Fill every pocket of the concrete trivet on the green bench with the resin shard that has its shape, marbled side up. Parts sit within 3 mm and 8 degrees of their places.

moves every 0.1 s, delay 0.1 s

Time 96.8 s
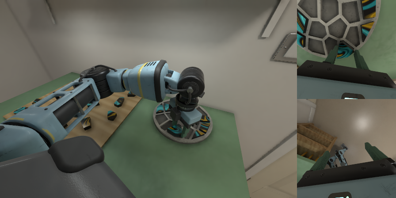C538 R614576188500600500535500406110e587519115 L528599323500600501543500410050e453554339 E540538

L500506500
L500507500
hold
hold
hold
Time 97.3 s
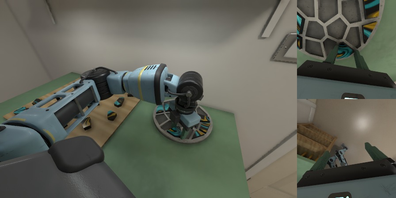C538 R614576188500600500535500406110e587519116 L528601323500600501543500410050e453555339 E540538

hold
L500500500500500500514
L500500500500500500507
hold
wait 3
L500495500
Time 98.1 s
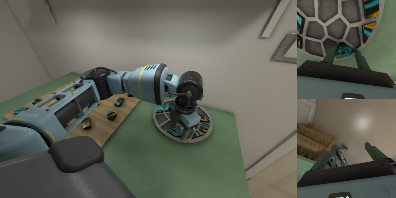C538 R614576188500600500535500406110e587519116 L528601323500600501543500410057e453555339 E540538

L500489500
L497484502
L491482505500500501503
L479484510
L466487516
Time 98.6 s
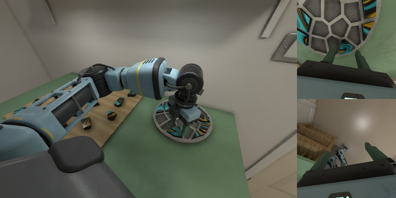C538 R614576188500600500535500406110e587519116 L525594324500600501543501410060e449551340 E540538

L454491523500499500495
L446496527
L443499528
L443500527
L443500528e442495485
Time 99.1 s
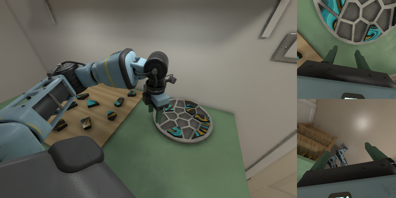C538 R614576188500600500535500406110e587519115 L497591337500600501544501410055e418551337 E540538

L443500528
L443499528
L443500529499499500500
L443500529
L443500528
